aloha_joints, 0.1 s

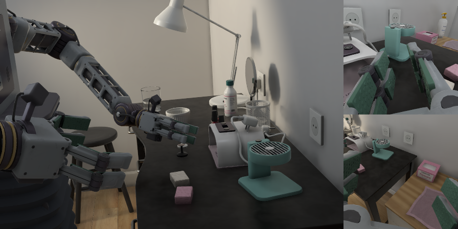R joints -22 20 65 133 -78 88 -28, 359 -461 295, 77 55 -32, 49 -84 -24, 112. L joints 62 70 -104 115 -100 -25 4, 549 156 100, 69 -72 -11, -64 -68 35, 31. Torso joints 306. Camera 412 -1178 547, 7 96 -28, 99 -9 -7
[1.087, 1.227, -1.810, 2.012, -1.740, -0.439, 0.078, 0.28, -0.392, 0.341, 1.134, 2.318, -1.358, 1.533, -0.496, 1.00, 0.306]

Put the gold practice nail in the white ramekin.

[0.974, 1.185, -1.757, 2.011, -1.509, -0.613, -0.169, 0.28, -0.392, 0.341, 1.133, 2.318, -1.358, 1.533, -0.496, 1.00, 0.306]
